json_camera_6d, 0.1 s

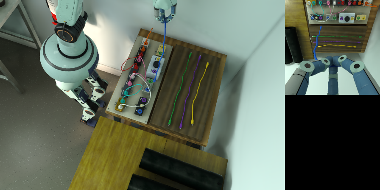R 86 -305 1035, 6 46 89, 74 -62 27, 0, tips 0 -5 147, 5 3 147, -6 5 148. Base. Camera 2196, 8 -42 -90
{"arm": {"position": [0.086, -0.305, 1.035], "rotation": [-0.669, -0.639, 0.379, 0.740, -0.617, 0.266], "gripper": 0.000, "thumb": [0.000, -0.005, 0.147], "index": [0.005, 0.003, 0.147], "middle": [-0.006, 0.005, 0.148]}, "base": [0.000, 0.000, 0.000]}

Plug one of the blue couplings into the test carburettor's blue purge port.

{"arm": {"position": [0.087, -0.304, 1.035], "rotation": [-0.669, -0.640, 0.378, 0.740, -0.617, 0.267], "gripper": 0.030, "thumb": [0.000, 0.017, 0.132], "index": [-0.022, -0.013, 0.124], "middle": [0.023, -0.013, 0.123]}, "base": [0.003, 0.002, 0.000]}
